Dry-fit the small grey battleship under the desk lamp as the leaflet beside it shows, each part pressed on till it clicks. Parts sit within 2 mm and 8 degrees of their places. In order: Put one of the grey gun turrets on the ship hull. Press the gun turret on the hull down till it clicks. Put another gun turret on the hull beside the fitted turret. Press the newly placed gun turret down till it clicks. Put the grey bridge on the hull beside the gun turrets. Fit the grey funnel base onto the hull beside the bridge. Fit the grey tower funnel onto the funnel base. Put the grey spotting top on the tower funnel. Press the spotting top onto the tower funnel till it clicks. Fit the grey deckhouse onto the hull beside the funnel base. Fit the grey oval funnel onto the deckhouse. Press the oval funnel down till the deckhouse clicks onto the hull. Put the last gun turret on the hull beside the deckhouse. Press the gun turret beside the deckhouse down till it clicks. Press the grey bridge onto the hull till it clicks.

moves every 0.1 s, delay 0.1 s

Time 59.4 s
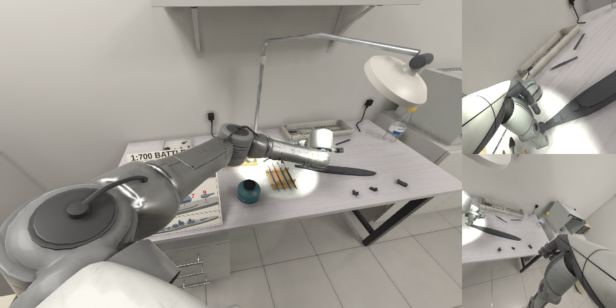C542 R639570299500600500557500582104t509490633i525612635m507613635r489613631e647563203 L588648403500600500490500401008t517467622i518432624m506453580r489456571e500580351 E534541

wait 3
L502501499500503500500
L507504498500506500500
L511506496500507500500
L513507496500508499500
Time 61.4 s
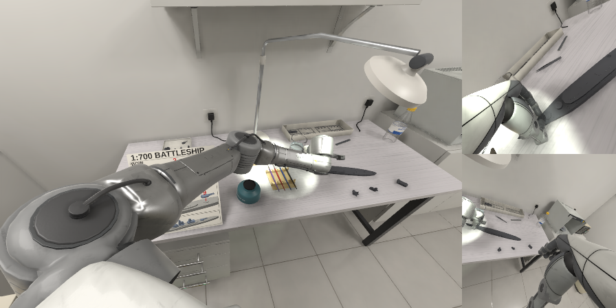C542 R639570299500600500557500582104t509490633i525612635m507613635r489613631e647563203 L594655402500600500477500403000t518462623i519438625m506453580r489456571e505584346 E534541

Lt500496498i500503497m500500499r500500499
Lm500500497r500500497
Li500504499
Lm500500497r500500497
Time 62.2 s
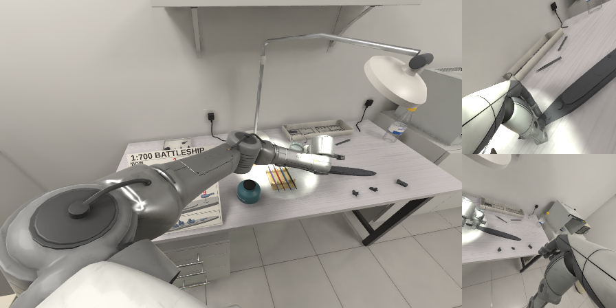C542 R639570299500600500557500582104t509490633i525612635m507613635r489613631e647563204 L594655402500600500477500403000t518461622i519438624m507453575r489455566e505584346 E534541

L498498499
hold
L499497499
L499496499
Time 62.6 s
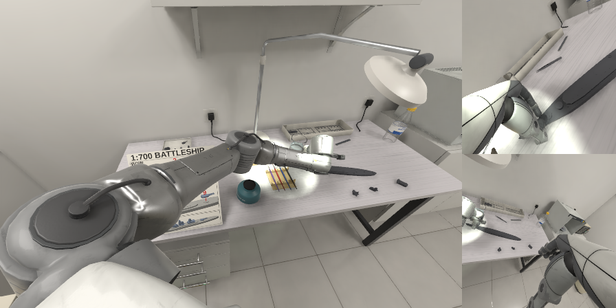C542 R639570299500600500557500582104t509490633i525612635m507613635r489613631e647563203 L594654402500600500477500403000t518461622i519438624m507453575r489455566e505584346 E534541

L499496499
L500497499500499500500t500498500m500500499
L502498499500497500500i500502499
L502499499500496499500t500500501i500502501m500500506r500501506
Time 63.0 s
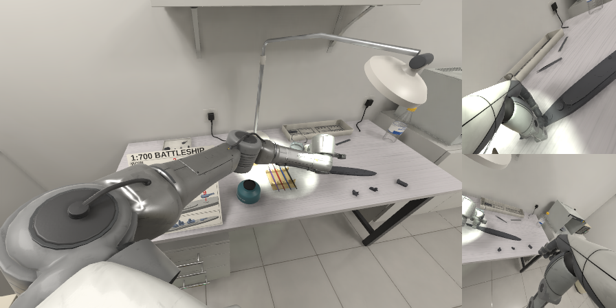C542 R639570299500600500557500582104t509490633i525612635m507613635r489613631e647563203 L595654401500600500478500402000t518458621i519441623m507453574r489455566e505583346 E534541

L500499499500497499500t500497501i500503501
L499499499500499500500
Lt500497499i500503498m500499501r500500501
Lt500496499i501504498m500500497r500500497
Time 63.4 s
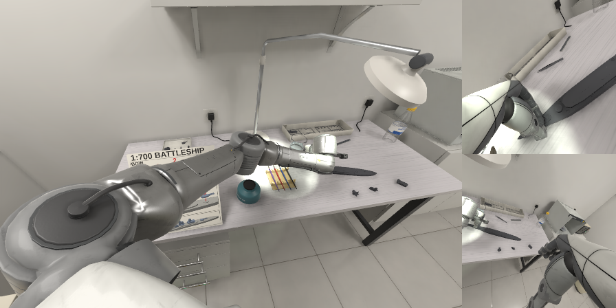C542 R639570299500600500557500582104t509490633i525612635m507613635r489613631e647563203 L595654401500600500481500402000t519456623i519442625m507453580r489456571e508584345 E534541

Li501505498
Lm500500497r500500497
Lm500500497r500500497
Lr500499497
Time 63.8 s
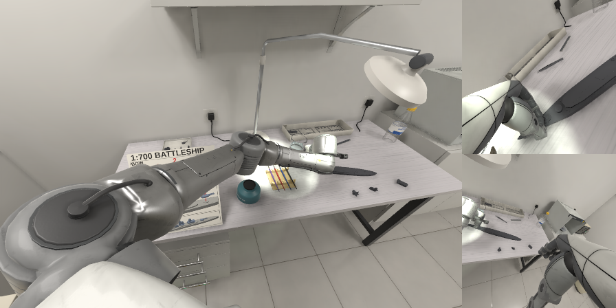C542 R639570299500600500557500582104t509490633i525612635m507613635r489613631e647563203 L596654401500600500481500402000t519456623i520444624m507453576r489456568e508584345 E534541

Li501503498r500499498
hold
Lr500500501
hold
Lr500501500
Lt500497498r500500499
Lm500500499
Li500503498
Lt500498499
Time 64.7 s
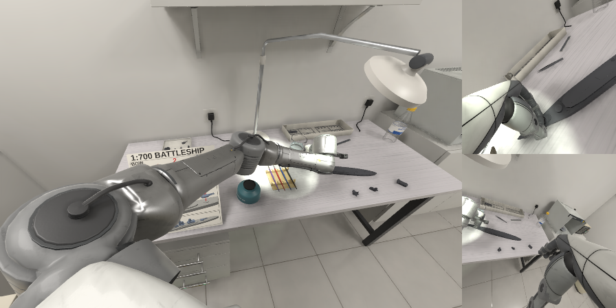C542 R639570299500600500557500582104t509490633i525612635m507613635r489613631e647563203 L595654401500600500481500402000t519456622i520443624m507453574r489456565e508584345 E534541

hold
hold
Li501502499
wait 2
L496496500500502500500t500498499
L494493500500504500500t500502499i500498499m500500502r500500502
L490493500t499509500i499491500m500500505r500501504
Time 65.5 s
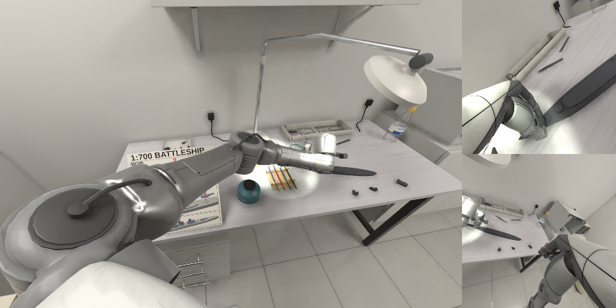C542 R639570299500600500557500582104t509490633i525612635m507613635r489613631e647563204 L595653402500600500479500402000t519456622i520443624m507453574r489456565e507583345 E534541

L488494500t498512500i498487500m500500506r500501505
L489496500500501500500i498490501r500501504
L492497500t499505500
Lt500501500
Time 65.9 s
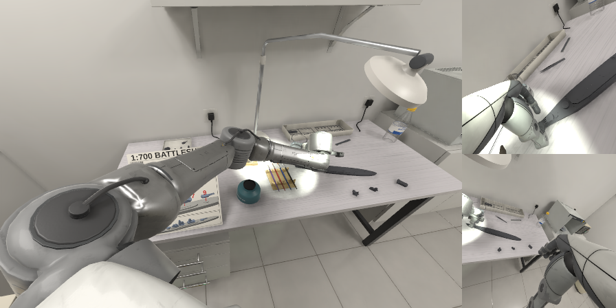C542 R639570299500600500557500582104t509490633i525612635m507613635r489613631e647563203 L591651402500600500477500403009t517467622i519431624m507453580r489457571e501582349 E534541

L498499499
Li500501500
hold
Lt500499501
hold
Lt500499500
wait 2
L501500499
L504501499
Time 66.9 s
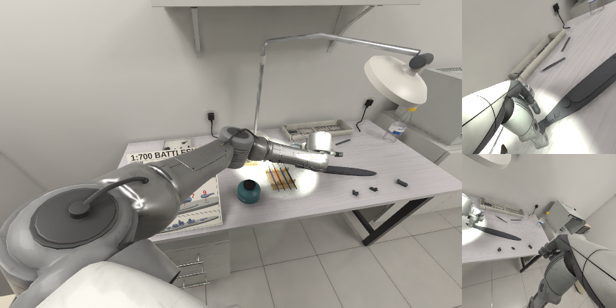C542 R639570299500600500557500582104t509490633i525612635m507613635r489613631e647563203 L591651402500600500477500403008t517467622i518431624m507453580r489457571e500582350 E534541

L507503498
L507505498
L505506498
L501506499500500499500
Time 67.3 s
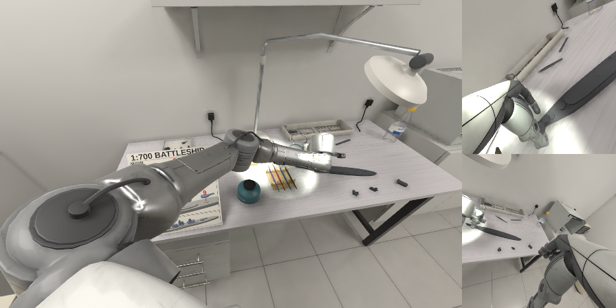C542 R639570299500600500557500582104t509490633i525612635m507613635r489613631e647563203 L594653401500600500477500403008t517467622i518431624m507453580r489457571e505584346 E534541

L499505499
L498503500
hold
hold
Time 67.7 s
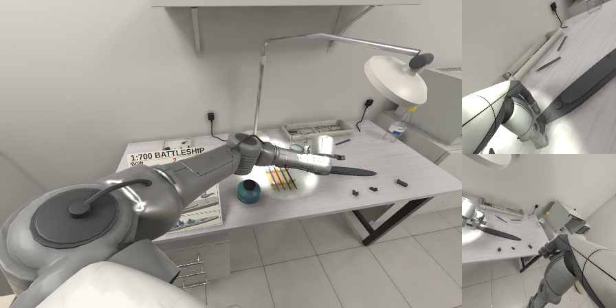C542 R639570299500600500557500582104t509490633i525612635m507613635r489613631e647563203 L595655401500600500477500403008t517467622i518431624m507453580r489457571e506585346 E534541

hold
Lt500497500i500504500
Lt501496500i500506500
Lt501496500
Lt501495500i501506499
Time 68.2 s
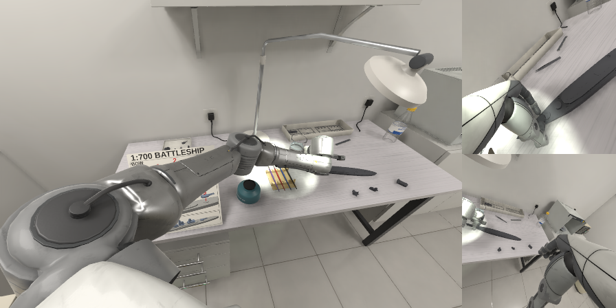C542 R639570299500600500557500582104t509490633i525612635m507613635r489613631e647563203 L595655401500600500477500403005t517465622i518434624m507453580r489457571e505585346 E534541

Lt501496500i501506499
Lt500499500i500502499
Lt500498499i500503498m500500498r500499498
Lm500500497r500500497
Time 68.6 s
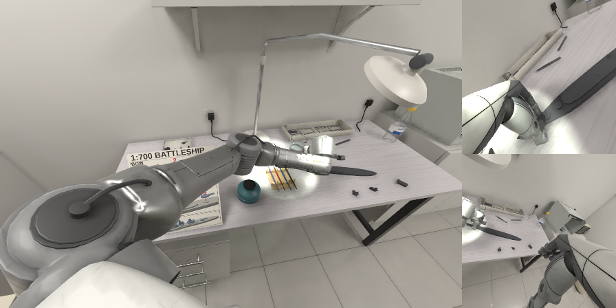C542 R639570299500600500557500582104t509490633i525612635m507613635r489613631e647563204 L595655401500600500477500403001t517462623i519438624m507453580r489457571e506585346 E534541

Lt501495499i501504499m500500496r500500497
Lm500500497r500500497
hold
hold
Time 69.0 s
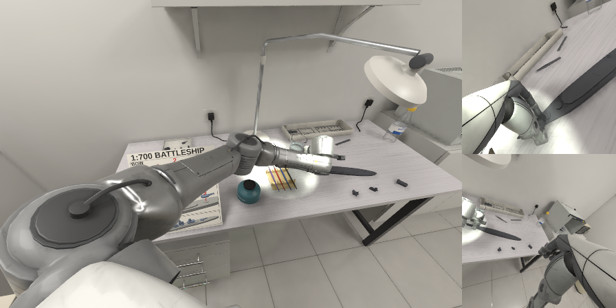C542 R639570299500600500557500582104t509490633i525612635m507613635r489613631e647563204 L595655401500600500477500403001t517462623i519438624m507453576r489456568e506585346 E534541

Lm500500499r500499499
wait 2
L498499500
L498498500
L498497499
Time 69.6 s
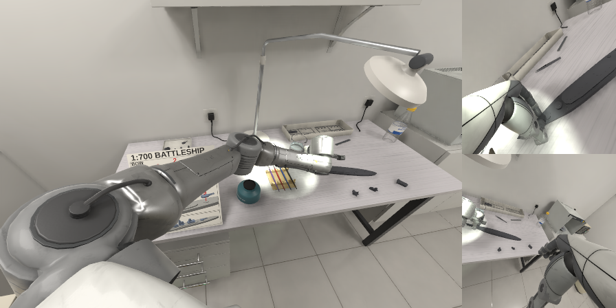C542 R639570299500600500557500582104t509490633i525612635m507613635r489613631e647563204 L595655402500600500477500403000t518462623i519438624m507453574r489455566e505585346 E534541

L498497499
L499497499500499500500
L501498499500497500500
L503499499500495500500
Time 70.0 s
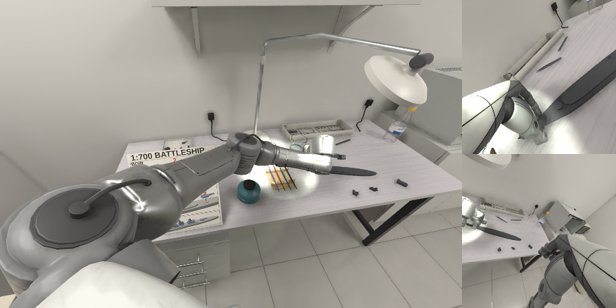C542 R639570299500600500557500582104t509490633i525612635m507613635r489613631e647563203 L595654401500600500478500402000t518462623i519438624m507453574r489455566e505584346 E534541

L504499499500494500500
L504499498500493500500
L504498498501493500500
L503498499501494500500
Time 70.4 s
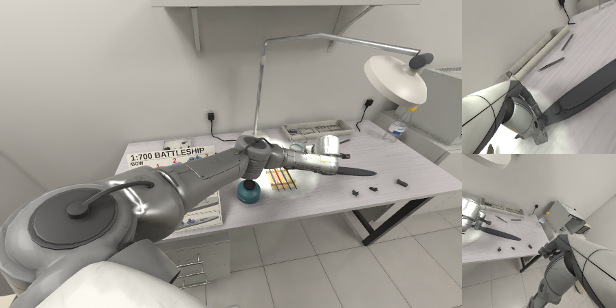C542 R639570299500600500557500582104t509490633i525612635m507613635r489613631e647563203 L597655401500600499488499401000t518462623i519438624m507453574r489455566e511585341 E534541

L502498499500496500500
L500499498500497500500
hold
hold
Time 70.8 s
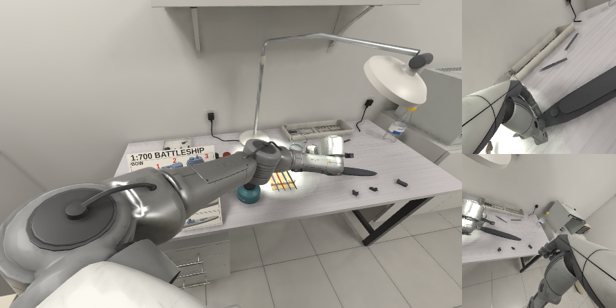C542 R639570299500600500557500582104t509490633i525612635m507613635r489613631e647563204 L599654401500600500494500400000t518462623i519438624m507453574r489455566e517584337 E534541

L497498499
hold
hold
hold
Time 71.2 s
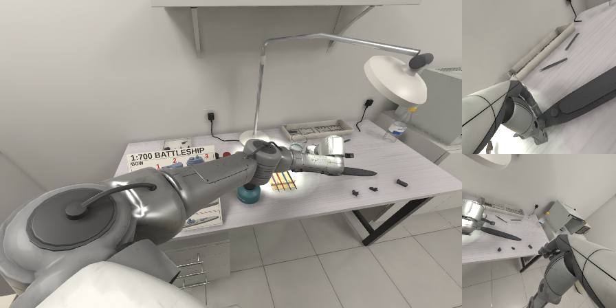C542 R639570299500600500557500582104t509490633i525612635m507613635r489613631e647563204 L599654401500600500494500400000t518462623i519438624m507453574r489455566e517584337 E534541

hold
hold
L497499498
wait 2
L497498499
hold
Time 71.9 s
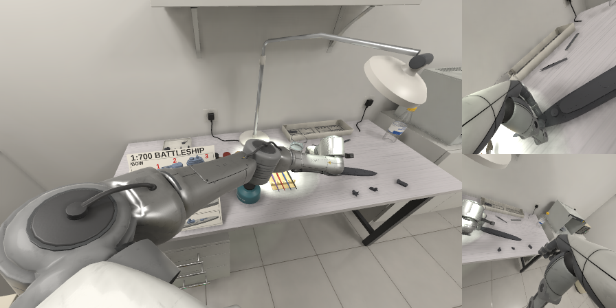C542 R639570299500600500557500582104t509490633i525612635m507613635r489613631e647563204 L599654401500600500494500400000t518462623i519438624m507453574r489455566e517585337 E534541

hold
hold
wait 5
L498499498500501500500
L499500499500502500500
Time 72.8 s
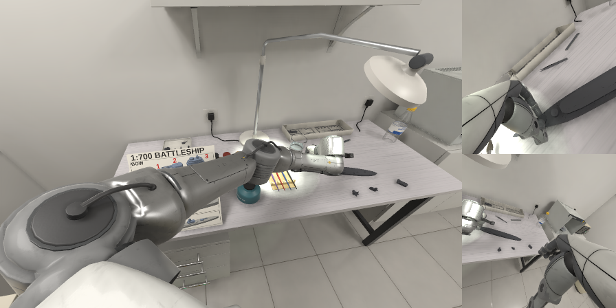C542 R639570299500600500557500582104t509490633i525612635m507613635r489613631e647563204 L598654401500600500494500400000t518462623i519438624m507453574r489455566e517585337 E534541

hold
hold
hold
Lt501498499i500502499
Lt500499500i500501500
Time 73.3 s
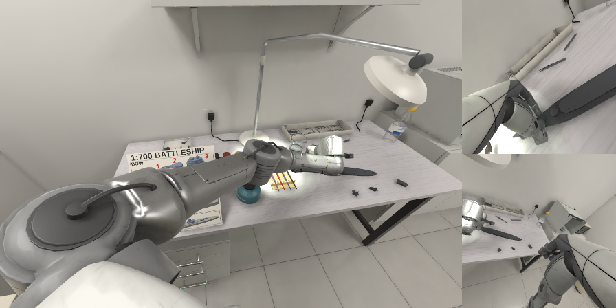C542 R639570299500600500557500582104t509490633i525612635m507613635r489613631e647563204 L599655401500600500492500400000t518462623i519438624m507453574r489455566e517585337 E534541

Lt500501500i500499500
hold
Lt500502500i500498500
Lt500502500i500498500
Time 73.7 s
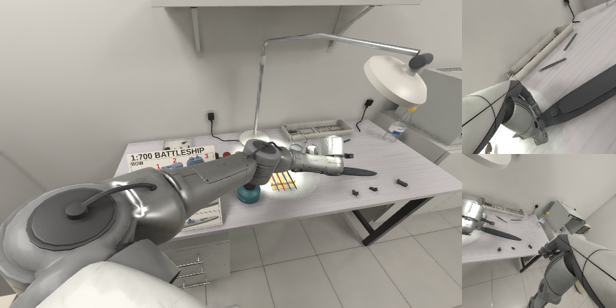C542 R639570299500600500557500582104t509490633i525612635m507613635r489613631e647563204 L599655401500600500492500400001t517463623i519437624m507453574r489455566e517585337 E534541

Lt499505500i499495500m500500501r500500501
Lt499504500m500500503r500501503
Lt500502499i499497499m500500504r500501504
Lm499500504
